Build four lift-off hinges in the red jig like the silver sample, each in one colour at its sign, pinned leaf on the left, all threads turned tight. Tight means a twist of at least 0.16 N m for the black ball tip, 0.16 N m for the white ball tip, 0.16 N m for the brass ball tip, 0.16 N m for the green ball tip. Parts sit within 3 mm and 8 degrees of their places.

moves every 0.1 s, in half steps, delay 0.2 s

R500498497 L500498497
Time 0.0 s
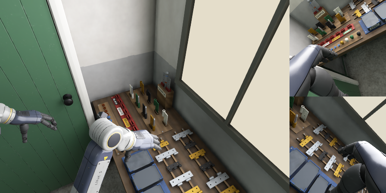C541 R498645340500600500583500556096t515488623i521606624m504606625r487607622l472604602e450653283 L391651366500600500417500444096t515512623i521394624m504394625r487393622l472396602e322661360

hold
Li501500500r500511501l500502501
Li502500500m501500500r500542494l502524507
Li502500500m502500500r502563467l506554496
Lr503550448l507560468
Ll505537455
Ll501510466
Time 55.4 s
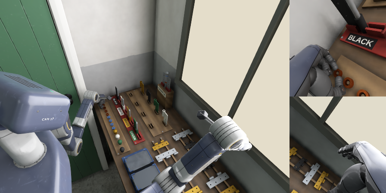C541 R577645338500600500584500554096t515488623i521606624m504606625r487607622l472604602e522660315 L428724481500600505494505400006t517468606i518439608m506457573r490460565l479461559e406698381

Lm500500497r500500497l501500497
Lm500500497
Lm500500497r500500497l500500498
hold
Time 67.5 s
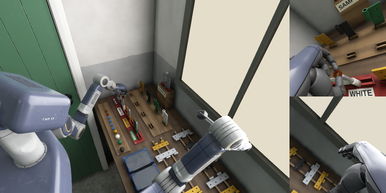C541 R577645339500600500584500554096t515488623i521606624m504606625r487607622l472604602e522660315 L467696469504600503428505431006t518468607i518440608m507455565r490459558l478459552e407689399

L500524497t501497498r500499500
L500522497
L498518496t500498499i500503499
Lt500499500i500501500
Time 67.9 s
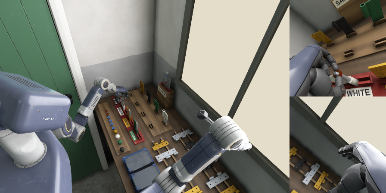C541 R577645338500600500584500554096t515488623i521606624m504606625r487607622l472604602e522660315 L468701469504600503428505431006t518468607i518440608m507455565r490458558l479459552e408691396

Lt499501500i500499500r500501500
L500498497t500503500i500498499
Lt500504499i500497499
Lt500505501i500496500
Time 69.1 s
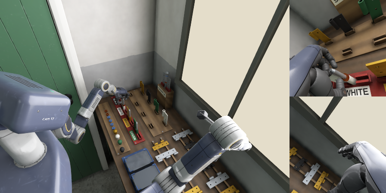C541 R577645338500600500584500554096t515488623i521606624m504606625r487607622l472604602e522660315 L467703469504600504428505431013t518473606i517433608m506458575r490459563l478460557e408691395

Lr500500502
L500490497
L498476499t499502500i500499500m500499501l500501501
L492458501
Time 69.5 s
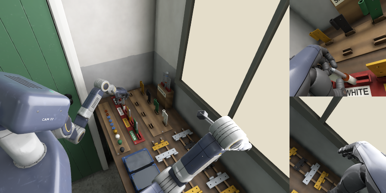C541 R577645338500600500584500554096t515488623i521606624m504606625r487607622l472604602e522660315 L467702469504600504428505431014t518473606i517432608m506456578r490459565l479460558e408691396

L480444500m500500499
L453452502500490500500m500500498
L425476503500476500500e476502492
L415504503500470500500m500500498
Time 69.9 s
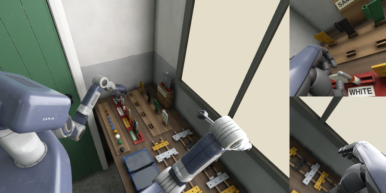C541 R577645339500600500584500554096t515488623i521606624m504606625r487607622l472604602e522660315 L464693469504600504428505431016t517475606i517431608m506456577r490459565l478461559e406688399

L418528498500470500500m500501498
L430554492500472500500
L442574487500470500500
L453582482500472500500
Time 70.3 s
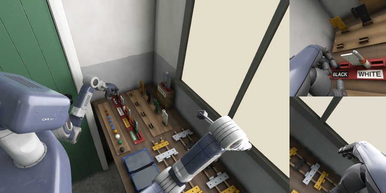C541 R577644339500600500584500554096t515488623i521606624m504606625r487607622l472604602e522660315 L445698470503600504447505415016t517475606i517431608m506457575r490459565l478461559e403694389

L459580481500474500500
L468560486502480501500
L480538490502486501500
L489518494
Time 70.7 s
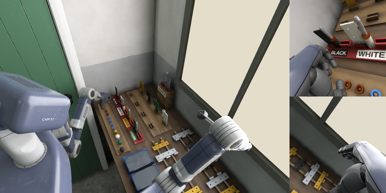C541 R577645338500600500584500554096t515488623i521606624m504606625r487607622l472604602e522660315 L436715466503600505464506407016t517475606i517431608m506457574r490459565l478461559e407700374

L495506496
L500500497499500502500
hold
hold
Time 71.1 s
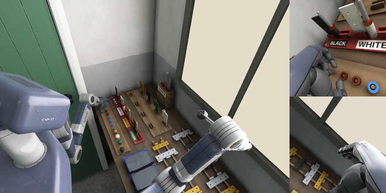C541 R577645338500600500584500554096t515488623i521606624m504606625r487607622l472604602e522660315 L435717466502600505467506406016t517475606i517431608m506457574r490459565l478461559e408701371

L500510497
L501522498
L501528498
L501524498
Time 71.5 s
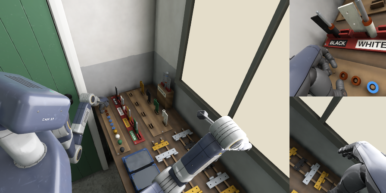C541 R577645338500600500584500554096t515488623i521606624m504606625r487607622l472604602e522660315 L435720466502600504467505406016t517475606i517431608m506457574r490459565l478461559e408701370

L500514497
hold
hold
L498500499t501496500i501505499
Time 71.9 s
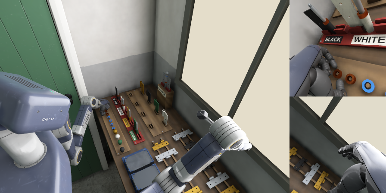C541 R577645338500600500584500554096t515488623i521606624m504606625r487607622l472604602e522660315 L435724466502600505467505406016t517475606i517431608m506457574r490459565l478461559e409701369

Lt501495500
Li501505500
Li500505500
Li500505500
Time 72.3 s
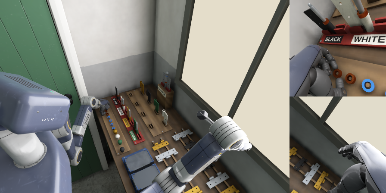C541 R577645338500600500584500554096t515488623i521606624m504606625r487607622l472604602e522660315 L435724466502600505467505406009t518471606i518436608m506457574r490459565l478461559e409701369

Lt500498500i500505500
Lt500501500i500501499
Lt500498499i501503498m500500497r500500498l501499498
Lr500500497
Lt500496499i500504499m500500497l501499497
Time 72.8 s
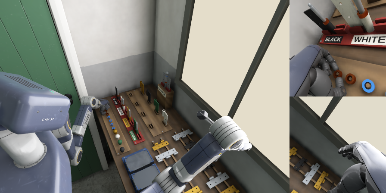C541 R577645338500600500584500554096t515488623i521606624m504606625r487607622l472604602e522660315 L435724466502600505467505406008t518470606i518439608m506457574r490459565l478461559e409701369

Li500505499m500500497r500500497
Lt500499500i500504499m500500497r500500497l500500498
Lm500500497l500500498
Lt500499499i501503498m500499498r500499498
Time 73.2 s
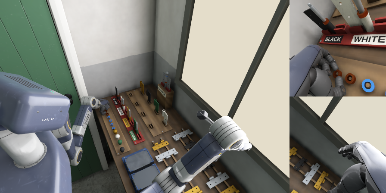C541 R577645338500600500584500554096t515488623i521606624m504606625r487607622l472604602e522660315 L435724466502600505467505406006t518469606i518439608m506457569r490459561l479460556e409701369

Lr500499499
L500498497
L500490497
L498480499
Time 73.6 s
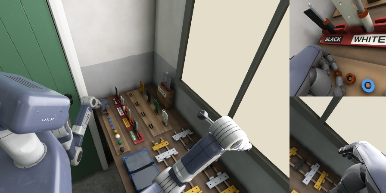C541 R577645338500600500584500554096t515488623i521606624m504606625r487607622l472604602e522660315 L435724466502600505467505406006t518469606i518439608m506456567r490459560l479460554e409701369

L498466499
L502456494
L518440483501508498500
L536430469500520500500e487490528
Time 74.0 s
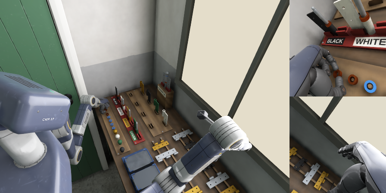C541 R577645338500600500584500554096t515488623i521606624m504606625r487607622l472604602e522660315 L435719466502600505467505406006t518469606i518439608m506456567r490459560l479460554e408701371

L554430455500530500500e487490530
L564434446500534500500e493492530
L570436440500536500500
L572438442498538499500i500504498
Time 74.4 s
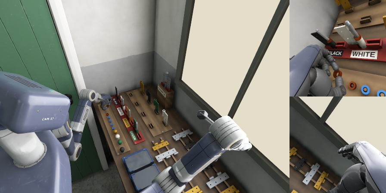C541 R577645338500600500584500554096t515488623i521606624m504606625r487607622l472604602e522660315 L447703457503600505449506414006t518469606i518439608m506456567r490459560l479460554e406699377

L577448448498538499500t500498499
L582460454500538500500i501505498m500500499r500499499l500499499
L588476466500536500500
L588490476498532499500t500499499i501504498
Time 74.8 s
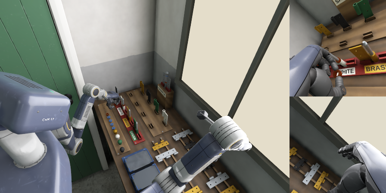C541 R577645338500600500584500554096t515488623i521606624m504606625r487607622l472604602e522660315 L464692447504600504427505432006t518469606i518439608m506456567r490458559l479460554e407696386

L568498484498524499500
L543500490501514498500
L519498494501506498500
Lm500500501r500501500
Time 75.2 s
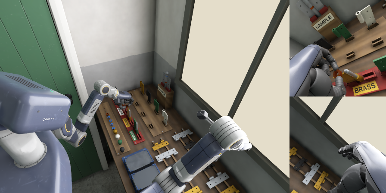C541 R577645339500600500584500554096t515488623i521606624m504606625r487607622l472604602e522660315 L478691443504600503416505446006t518469606i518439608m506456566r490458559l478459553e410693393

Lr500501501l500501501
hold
Lm500500501
hold
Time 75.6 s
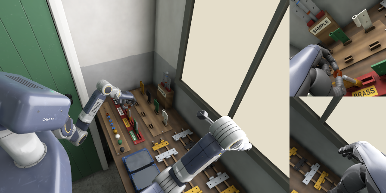C541 R577645338500600500584500554096t515488623i521606624m504606625r487607622l472604602e522660315 L480691443504600503415505447006t518469606i518439608m506456567r490459560l478460554e410693393

L500504497
L500510497
L498516499
L498522499
L500524497e492506487
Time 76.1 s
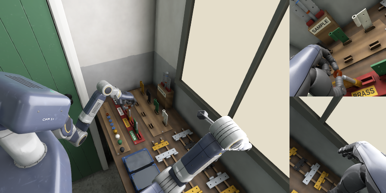C541 R577645338500600500584500554096t515488623i521606624m504606625r487607622l472604602e522660315 L480693443504600503415505447006t518469606i518439608m506456568r490459560l478460554e410693392

L500520497e493504490
L498518499
L498524499
L498526499
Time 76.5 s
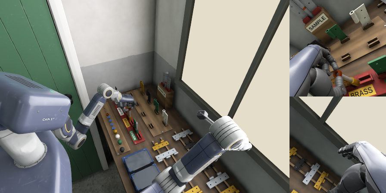C541 R577645338500600500584500554096t515488623i521606624m504606625r487607622l472604602e522660315 L480698443504600503415505447006t518469606i518439608m506456568r490459560l478460554e409695388

L500520497
L500512497t500500499i500502500
Lt501500500i500501500
Lt500502500i500498500
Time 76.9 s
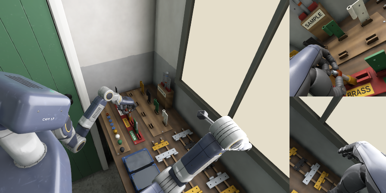C541 R577645338500600500584500554096t515488623i521606624m504606625r487607622l472604602e522660315 L480702443505600503415505447006t518469606i518439608m506456568r490459560l478460554e409696385

Lt500503501i500497500
Lt499504500i500496499
hold
Li500498500
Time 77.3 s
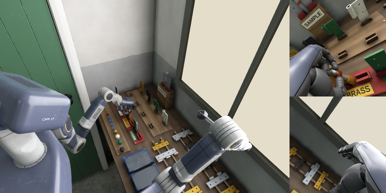C541 R577645338500600500584500554096t515488623i521606624m504606625r487607622l472604602e522660315 L480703443505600503415505447011t518472607i518436608m506456568r490459560l478460554e409696385

hold
hold
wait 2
L500488497
L497472498
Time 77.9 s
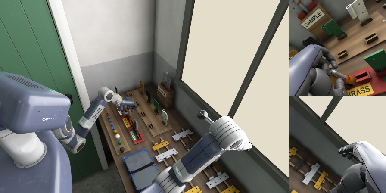C541 R577645338500600500584500554096t515488623i521606624m504606625r487607622l472604602e522660315 L480703443504600503415505447014t518474606i518434608m506456568r490459560l478460554e409696385

L491454498i499499500m500500501r500500501
L480446500500498500500t500502500i499497500m500500503r500500502l500500502
L455458503500488500500t499502500m500500505r500502503l500500503
L430476507500474500500r500502503
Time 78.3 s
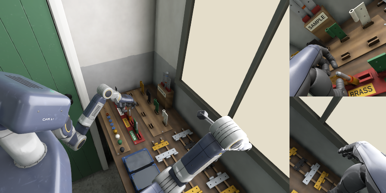C541 R577645338500600500584500554096t515488623i521606624m504606625r487607622l472604602e522660315 L477693443504600503416505446016t518475606i517432608m506456570r490459561l478460555e409694390

L417498510500470500500m500500503r500501503
L415518516500470500500l500500502
L422538524500468500500r500499502l501501502
L431554528500466500500m500500501l501501502
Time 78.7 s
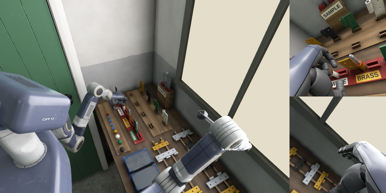C541 R577645338500600500584500554096t515488623i521606624m504606625r487607622l472604602e522660315 L461694446504600504428506430017t517475606i517431608m506456573r490461564l478460558e407697383

L437564533500466500500
L442568534500468503500
L446566532500472503500
L451558528500474500500
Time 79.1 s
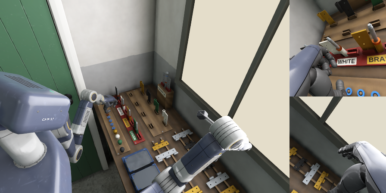C541 R577645338500600500584500554096t515488623i521606624m504606625r487607622l472604602e522660315 L447707453503600504448505415017t517475606i517431608m506456574r490460566l479461560e409701370

L464542521501480498500
L478526513502488501500
L489510504502494501500
hold
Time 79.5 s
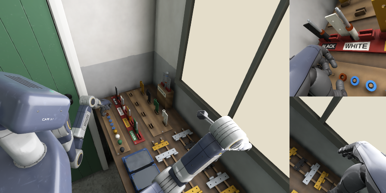C541 R577645338500600500584500554096t515488623i521606624m504606625r487607622l472604602e522660315 L439717458502600505461505408017t517475606i517431608m506456574r490460566l479461560e410702365

L500498497
hold
L500500497
L500510497
L500522497
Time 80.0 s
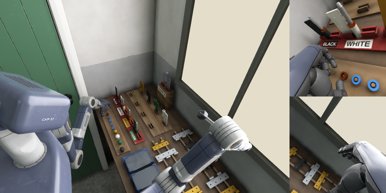C541 R577645338500600500584500554096t515488623i521606624m504606625r487607622l472604602e522660315 L439717458502600505462505408017t517475606i517431608m506456574r490460566l479461560e410702365

L500528497
L498524499
L498514499
hold
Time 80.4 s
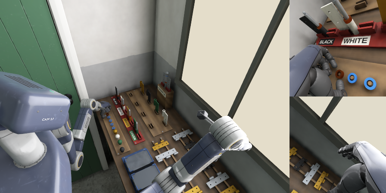C541 R577645338500600500584500554096t515488623i521606624m504606625r487607622l472604602e522660315 L439723458502600505462505408017t517475606i517431608m506456574r490460566l479461560e411702362

hold
Lt501496500i501505499
Lt501495500
Li500505500
Li500505500
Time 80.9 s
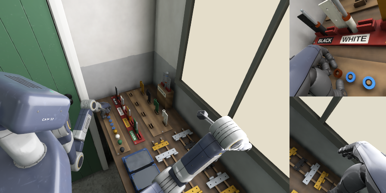C541 R577645338500600500584500554096t515488623i521606624m504606625r487607622l472604602e522660315 L439724458502600505462505408011t518472606i518435608m506456574r490460566l479461560e411702362

Lt500498500i500505500
Lt500498500i501505500
Lt500501500i500501500
Lt500499499i501503498m500500499r500500499l500500499
L500500497t500498498i500504497m500500497r500500497l500500497
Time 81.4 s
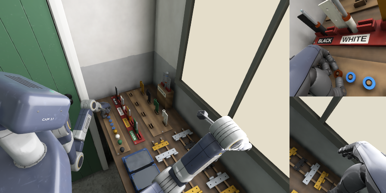C541 R577645338500600500584500554096t515488623i521606624m504606625r487607622l472604602e522660315 L439723458502600505462505408008t518470606i518439609m506456574r490460566l479461560e411702362

Lt500497499
Lt500497499m500500497r500500497l501500497
Li501504499m500500497r500500497l501499498
Lm500500497l501499498
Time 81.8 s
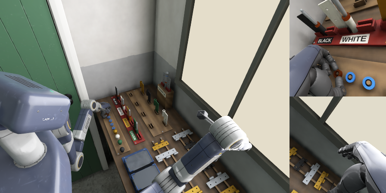C541 R577645338500600500584500554096t515488623i521606624m504606625r487607622l472604602e522660315 L439724458502600505462505408006t518469606i518439607m506456571r491460562l479461556e412702362

Lm500500497r500500497l500500498
hold
L498498499m500500497r499499498l500499498
L498492499
L498482499
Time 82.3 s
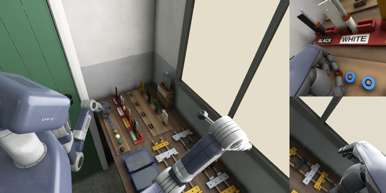C541 R577645338500600500584500554096t515488623i521606624m504606625r487607622l472604602e522660315 L439724458502600505462505408006t518468606i518439608m506456567r491460559l479460554e411702362

L500472497m500499499r500499499l500499499
L501462496
L511448486500506500500e486496522
L523440470500512500500
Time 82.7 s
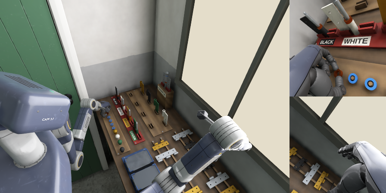C541 R577645338500600500584500554096t515488623i521606624m504606625r487607622l472604602e522660315 L439719458502600505462505408006t518468606i518439608m506456565r490459558l478459552e411702364

L540444450500520500500
L555452434500528500500
L561458426500530500500
L563458427500530500500
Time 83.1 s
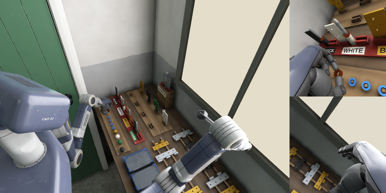C541 R577645338500600500584500554096t515488623i521606624m504606625r487607622l472604602e522660315 L446708451503600505452506413006t518468606i518439608m506455565r490458557l478458552e410701366

L563458427497530500500
L560458427497530500500
L562460429500530500500
L563462430500532500500e494492541
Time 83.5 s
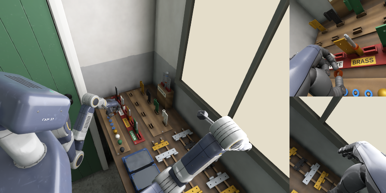C541 R577645338500600500584500554096t515488623i521606624m504606625r487607622l472604602e522660315 L461698433503600504431505428006t518468606i518439608m506455565r490458557l478458552e410701368

L569468439498530499500
L575478451498528499500
L582488464498528499500
L581496479498526499500
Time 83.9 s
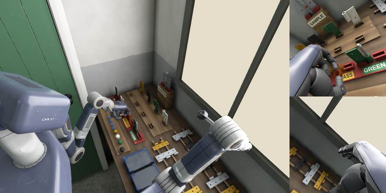C541 R577645338500600500584500554096t515488623i521606624m504606625r487607622l472604602e522660315 L475691421504600503418505443006t518468606i518439608m506455565r490458557l478458552e410699378

L562500487501518498500
L537500491501510498500
L516498495
L503498500498502499500
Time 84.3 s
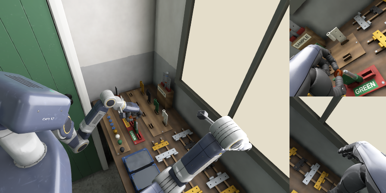C541 R577645339500600500584500554096t515488623i521606624m504606625r487607622l472604602e522660315 L490691417504600502410505457006t518468606i518439608m506455565r490458557l478458552e414696387

hold
L498500499501500498500
hold
hold
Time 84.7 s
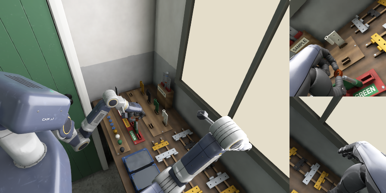C541 R577645338500600500584500554096t515488623i521606624m504606625r487607622l472604602e522660315 L492691417505600502409505458006t518468606i518439608m506455565r490458557l478458552e414696387

L497504498
L496514499
L497520500
L498524499
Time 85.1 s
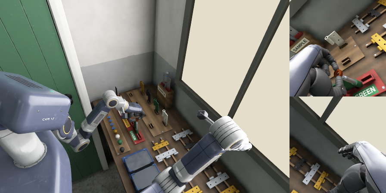C541 R577645338500600500584500554096t515488623i521606624m504606625r487607622l472604602e522660315 L492692417505600502409506458006t518468606i518439608m506455565r490458557l478458552e414696385

L498522499
L498520499
L498522499
L498526499
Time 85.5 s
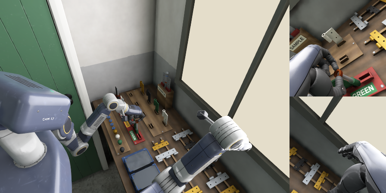C541 R577645338500600500584500554096t515488623i521606624m504606625r487607622l472604602e522660315 L491697418505600502409506458006t518468606i518439608m506455565r490458557l478458552e413698380

L498524499
L500518497t500499499r500499500
L500508497t500499500i500501500r500499500
Lt500501500i500499500r500501500
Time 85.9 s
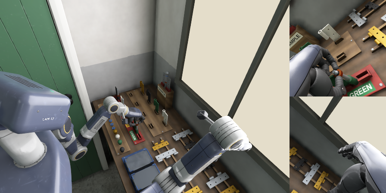C541 R577645338500600500584500554096t515488623i521606624m504606625r487607622l472604602e522660315 L491703418505600502409506458006t518468606i518439608m506455565r490458557l478458552e412700375

Lt500503501i500498500r500501500
Lt500504500i500497500
Lt500505500i500496499
Lt499502500i499496500m500501504r500500502l500501501
